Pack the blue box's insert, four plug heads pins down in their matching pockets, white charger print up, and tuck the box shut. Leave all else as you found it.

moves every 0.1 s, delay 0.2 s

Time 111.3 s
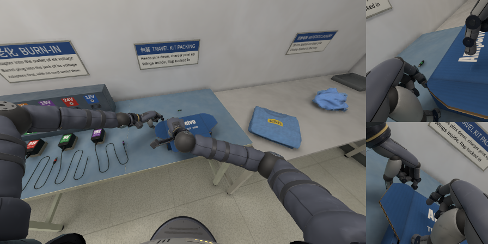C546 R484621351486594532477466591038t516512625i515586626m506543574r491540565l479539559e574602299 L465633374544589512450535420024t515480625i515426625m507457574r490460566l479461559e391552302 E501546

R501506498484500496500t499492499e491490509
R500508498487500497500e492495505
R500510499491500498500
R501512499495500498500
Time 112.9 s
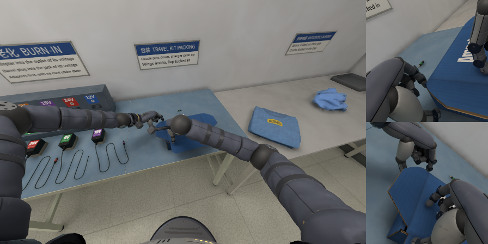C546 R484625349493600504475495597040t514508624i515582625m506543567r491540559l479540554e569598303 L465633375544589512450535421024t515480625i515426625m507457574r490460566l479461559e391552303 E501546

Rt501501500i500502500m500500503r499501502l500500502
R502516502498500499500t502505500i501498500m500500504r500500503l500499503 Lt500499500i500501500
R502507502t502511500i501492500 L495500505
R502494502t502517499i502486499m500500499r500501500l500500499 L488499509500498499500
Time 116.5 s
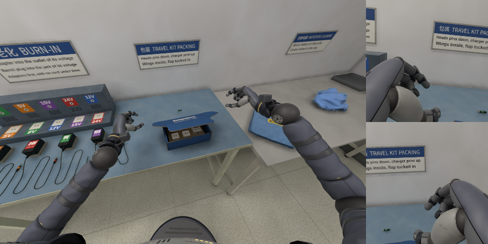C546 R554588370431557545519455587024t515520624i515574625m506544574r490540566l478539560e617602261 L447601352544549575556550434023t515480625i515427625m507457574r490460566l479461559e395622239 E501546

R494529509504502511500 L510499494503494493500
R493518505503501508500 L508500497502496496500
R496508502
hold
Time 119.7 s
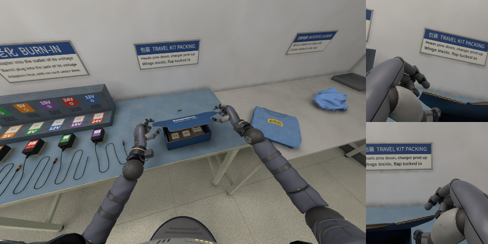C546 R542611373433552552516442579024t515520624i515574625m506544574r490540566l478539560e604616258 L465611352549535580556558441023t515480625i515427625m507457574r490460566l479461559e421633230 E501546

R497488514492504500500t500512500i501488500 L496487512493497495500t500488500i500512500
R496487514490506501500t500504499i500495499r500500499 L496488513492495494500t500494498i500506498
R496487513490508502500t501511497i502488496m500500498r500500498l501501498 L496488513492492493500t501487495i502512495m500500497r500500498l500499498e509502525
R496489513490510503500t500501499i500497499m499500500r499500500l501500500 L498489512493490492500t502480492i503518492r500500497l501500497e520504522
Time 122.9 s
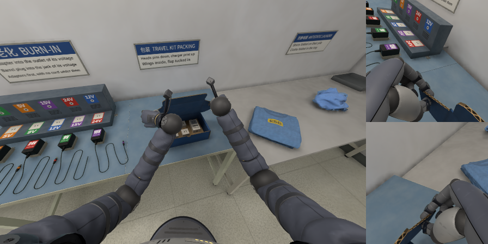C546 R537602384463567564585496552000t507541622i518548622m506544569r490541561l479540555e572617285 L464602364500559581600504497000t507457621i518450622m507456566r490458559l478459554e449626277 E501546

R497502495504499502500t511514495i502490495m500500497r500501497l500501498 L504501500t510484494m500499498
R496501495502498502500t511511497i501492497m500500497l500501498 L504501499500502500500
R496501495502498501500t510507499i499494498m500501498l500501498 L504501499
R496501495502498501500t510505499i500495498r499501499 L504500499501502500500t511490497i500512494
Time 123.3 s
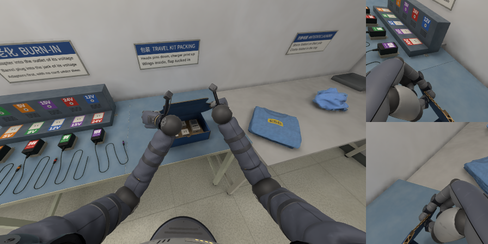C546 R536602382460561569585496552000t506545620i519548622m507544565r490541557l478541553e573620280 L465602364503559580600503494000t506452619i520452622m507456564r490457557l478458551e449626276 E501546

R496500497t510503500i500496498m500501499 Lt510493498i499511495r499499499
Rt510500502i500499500r500501499 Lt511494499i500510496
Rt510498502i499500500r500501500 Lt511496500i499508497
Rt510497502m500500502r500500501l501500501 Lt509499501i497505498m500500499
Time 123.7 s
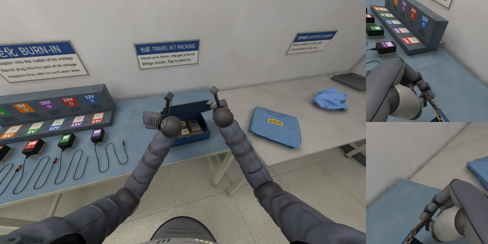C546 R536603381458559569584496554000t506545621i517551623m507545563r490542556l478542551e574621279 L466603363505559580600503492000t506449618i521453622m507455563r490457556l478458551e448627276 E501546

Ri500499500m500499503r500499502l501499502 Lt512499501i500505498
Rt509499501i500499500m500499504r500499503l501499503 Lt512502503i500502500
Rt508498501i500501500l501499502 Lt509506503i500498501m500500501r500501501
Rt507490502i499507500m500500504r500500502l501499502 L501501501500500500500t505522506i498481504m500500502r500502504l500500501
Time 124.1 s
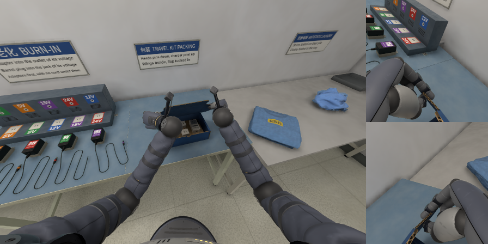C546 R536603381458559569584496554000t507541622i517555625m507544565r490542558l479541553e574621279 L466602363505559580600503492000t503450619i518452623m506455563r489457556l478458551e448627276 E501546

Rt507483502i499515500m500500505r500500502l501498503 Lt509540506i498466504m500500506r500502507l501501504
Rt506483501i499516500m500501504r500497504l501498503 L500500500t507541503i498464502m500501506r500502508l501502505
Rt504487500i499514500m500500502r500498504l500499503 Lt507529499i499470498
Rt503491500i499509500m500500502r500499503 Lt504513498i500485497m500500505
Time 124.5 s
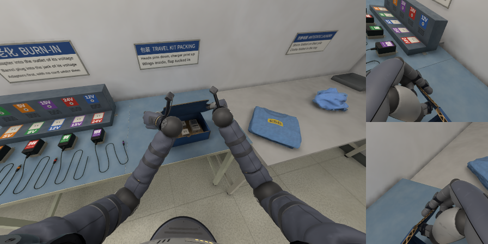C546 R535602381458559569584496554012t513528624i516566625m507544571r490541561l479539556e573621279 L466603363505559580600504491025t510481626i516426628m507455567r490459561l478459554e449627276 E501546

Rm500499503r500500502 Lt502504499i500495499m500501505r500500502l500500502
Rt501497500i500499500l500500501
R504499500500500499500t500503500i500498500r500501501 L497499499l500500502
R510497501501499499500t500512499i501492499m500500498r500501500l500501500 L491497496500500501500
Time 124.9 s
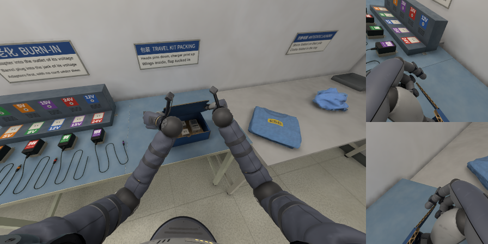C546 R535602381458559569584496554029t516517624i515577625m507544574r490539565l479538558e573621279 L466603363505559580600504492055t515500624i515405625m507457573r490460566l478460557e449627276 E501546

R516494500502496497500t500518497i501487498m500500497r500500497l501501498 L489496495499503502500
R518491498504492494500t501518496i502485497m500500497r500500497e528494493 L491496496498507504500l501501501
R517488495507489491500t501504499i500495499m500500497r500500497l501500497e535493489 L492496497497511506500
R515486491508488490500t501497501i500501501m500500497r500500497e536492487 L492496497497513508500
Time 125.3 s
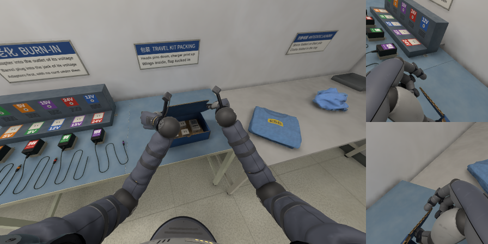C546 R540601381457559568581492558011t515529623i516566624m507543572r490540564l479539558e581619277 L463601362506560580599505488054t515501624i515406626m507457574r490460567l478460559e445627275 E501546

R512485488508487490500t499486503i498512503m500500502r500501503l500500502 L492496496497514508500
R509484486508487490500m500500502l500499503 L491496497497514508500e473499498
R506484485508487490500l500500502 L491496497497514507500e472497498
R503484485509487490500t500497500i500502500m499500502r500500502l500500502 L492495498498514507500
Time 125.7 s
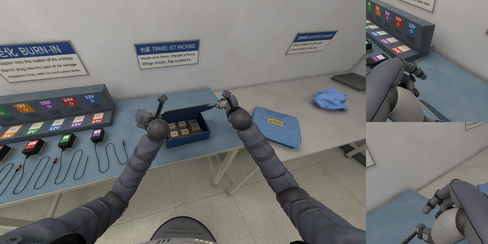C546 R546595377454558567567474569017t515525624i516569625m507543571r491540563l479539557e595616271 L460600360514565575594515469054t515501624i515406626m507457574r490460567l479461560e434628273 E501546

R501484485509487490500 L492495498498514507500
R499484484509487490500m500500502 L492495497498514507500
R497484483509487490500 L492495497499515506500
R495486483509488491500 L492494498499515506500
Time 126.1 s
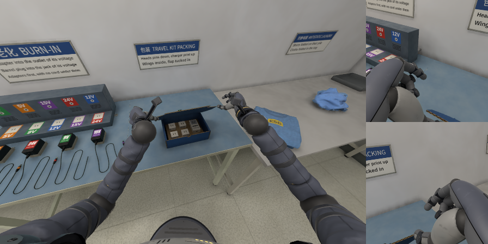C546 R547588370450557565548455576023t515521624i515573626m506543573r490541566l479539560e607609265 L457598359522569569583524450054t515501624i515406626m507457574r490460567l479461560e423626272 E501546

R492487484509488491500 L493494498499515506500
R490488484510487491500 L493493498499515506500e470489497
R488489485510487491500 L494493499500515505500e469487496
R485491486510488491500 L495491499500515505500e471487496
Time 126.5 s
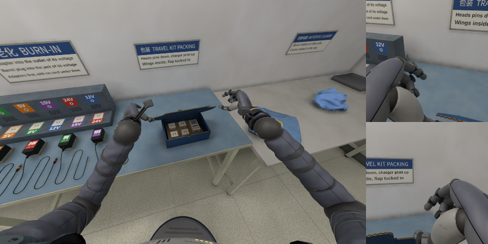C546 R544582363446556563526440575023t515520624i515573626m506543574r490541566l479539560e616603261 L454596358530573562568530433054t515501624i515406626m507457574r490460567l479461560e411623270 E501546

R483492487510488491500 L495492499500516505500
R482495489510488491500 L496491500501516504500
R481497490510488491500 L497491501501515504500
R481500492510488491500 L498492501501514503500
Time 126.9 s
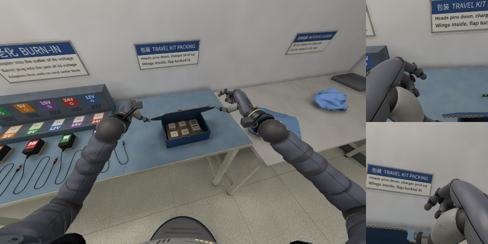C546 R537578357443554562504427568023t515520624i515573626m506543574r490541566l479539560e620598260 L452593357537575554548534419054t515501624i515406626m507457574r490460567l479461560e399617268 E501546

R480502494508491494500 L499491502501511502500
R477505495504495497500 L501489502501507502500
R480505496 L501491501500504501500
L500496501500502500500
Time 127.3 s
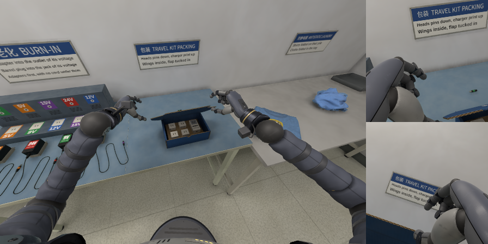C546 R529578354440553560486419557023t515520624i515573626m506543574r490541566l479539560e619597263 L452589358543576548531537413054t515501624i515406626m507457574r490460567l479461560e393612269 E501546

L500499500
hold
R500500500
Li500499500m500500501
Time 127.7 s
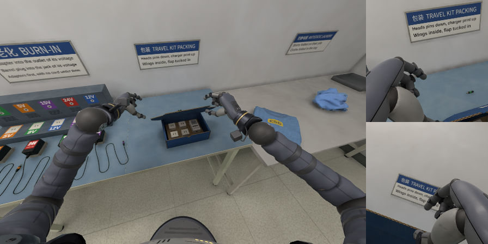C546 R525580353439553560485419557023t515520624i515573626m506543574r490541566l479539560e618599263 L452587358544576547528538412054t515501624i515406626m507457574r490460567l479461560e392611269 E501546

Lt500503500i501496500m499499512r500501504l500500501
Lt500507500i504493500m498489532r500498525l501502514
Lt500510499i505491499m498460546r498472550l499490538
Lt500508499i504493499m498441536r497446548l494458546
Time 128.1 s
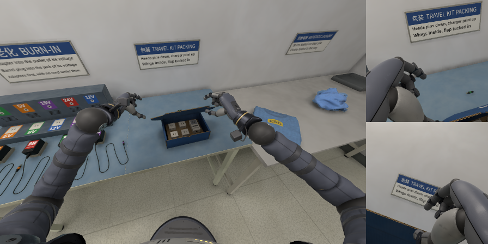C546 R525580353439553559486419557023t515520624i515573626m506543574r490541566l479539560e618599264 L452587358544576547528538412058t515503624i516403626m506457583r490461570l479461561e392611269 E501546

Lm500450516r497438525l492438527
Lm500477501r500466505l494448503
Lm500492499r501484498l500479495
Lr501493499l500491495
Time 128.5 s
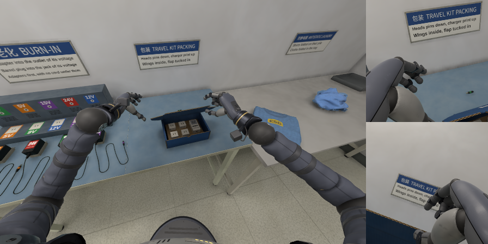C546 R525580353439553560486419557023t515520624i515573626m506543574r490541566l479539560e618599264 L452587358544576547528538412096t515512623i521395624m504398626r487403623l472412609e392611269 E501546

hold
hold
hold
hold
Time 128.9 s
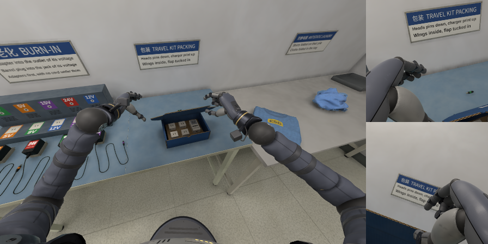C546 R525580353439553560486419557023t515520624i515573626m506543574r490541566l479539560e618599264 L452587358544576547528538412096t515512623i521394624m504394625r488393622l473399604e392611269 E501546

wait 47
R493510507501499500500t501502500i500496500 L500503494498500500500t500494502i500505502m500502500r500503500l500503502
R486519514502499500500t501505500i500494500 L501507488497500500500t500485502i500516502m500510500r500511500l500510505
R484521515t500505500i500494499 L502510483496500501500t500485501m500512500r500511500l500510504
R486516512t500504500i500494499 L503511481495500501500m500511500r500511499l500509503
R492509506t500504500i500495500 L507514478494501500500t500493499i501508499m500512500r500511500l500511501
